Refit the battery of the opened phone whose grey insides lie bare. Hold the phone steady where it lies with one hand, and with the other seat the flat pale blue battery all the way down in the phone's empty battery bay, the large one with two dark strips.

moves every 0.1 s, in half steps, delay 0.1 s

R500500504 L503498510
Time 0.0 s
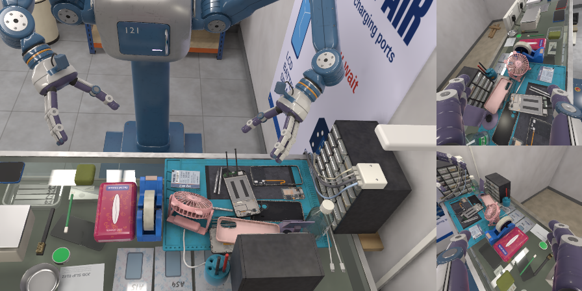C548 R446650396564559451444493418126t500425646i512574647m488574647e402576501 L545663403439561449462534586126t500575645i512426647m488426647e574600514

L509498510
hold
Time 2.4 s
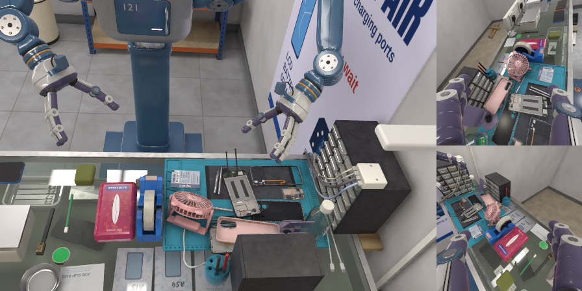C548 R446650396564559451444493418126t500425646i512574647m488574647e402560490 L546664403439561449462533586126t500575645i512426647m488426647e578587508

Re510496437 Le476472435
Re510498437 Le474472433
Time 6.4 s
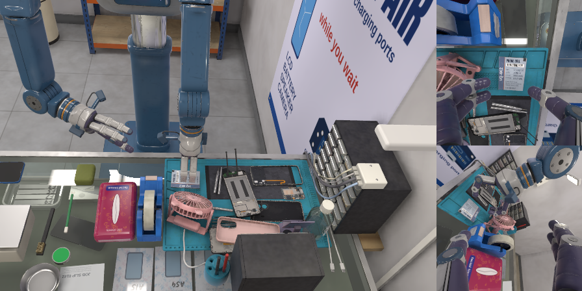C548 R464679407591525466508411455126t500425646i512574647m488574647e409584450 L502706412500600498498502600058t500538637i512463638m488463638e501577463

R506510508486490501500 L496524506502500502500
R504506508492494500500 L498514506
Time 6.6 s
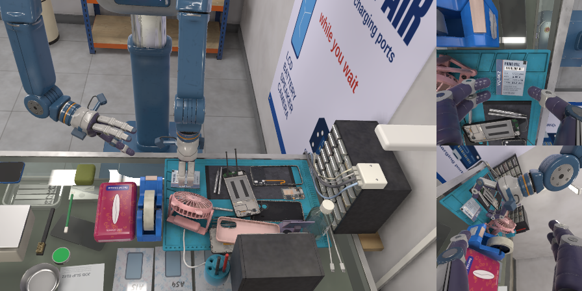C548 R465681408592524469511408462126t500425646i512574647m488574647e409586449 L502710412501600500498500600058t500538637i512463638m488463638e500581461

hold
L496500506
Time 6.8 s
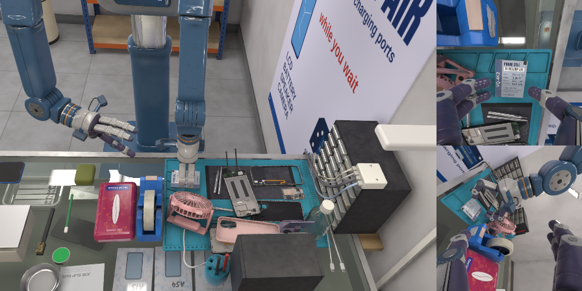C548 R465681409593523471512407464126t500425646i512574647m488574647e409588449 L502711412501600500498500600058t500538637i512463638m488463638e501583460

hold
R500498504
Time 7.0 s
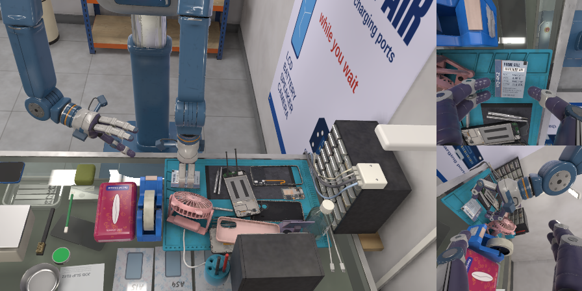C548 R465681409593523471512407464126t500425646i512574647m488574647e409588449 L502712412501600500498500600058t500538637i512463638m488463638e501583460

L496496504
hold
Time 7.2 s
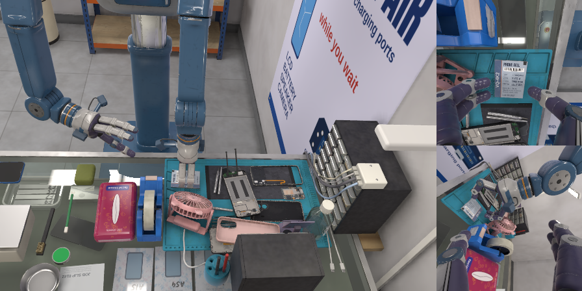C548 R465681409593523470512407464126t500425646i512574647m488574647e409588449 L502711412501600500498500600058t500538637i512463638m488463638e501583460

R500498506
R500496508 L494494506
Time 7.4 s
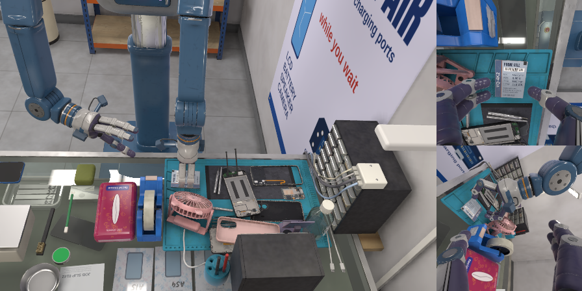C548 R465681409593523470512407464126t500425646i512574647m488574647e409588449 L502711412500600500498500600058t500538637i512463638m488463638e501583460

hold
L496496506
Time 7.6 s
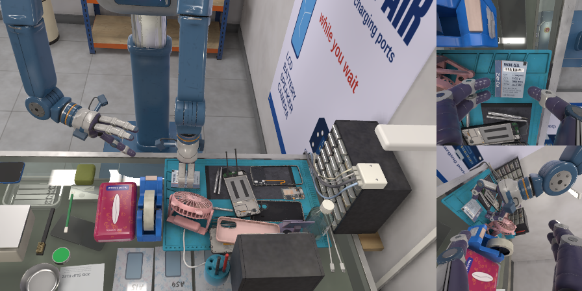C548 R465681409593523470512407464126t500425646i512574647m488574647e409588449 L502711412501600500498500600058t500538637i512463638m488463638e501583461

hold
hold
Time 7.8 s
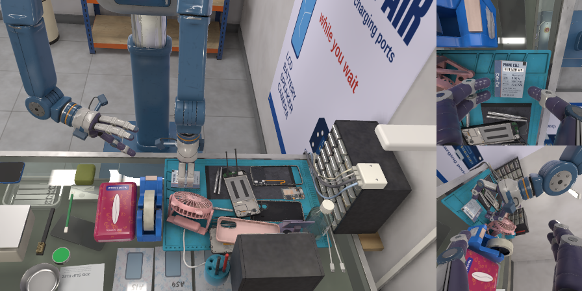C548 R465681409593523470512407464126t500425646i512574647m488574647e409588449 L502711412501600500498500600058t500538637i512463638m488463638e501583461

L496508506
L496520506500502500500
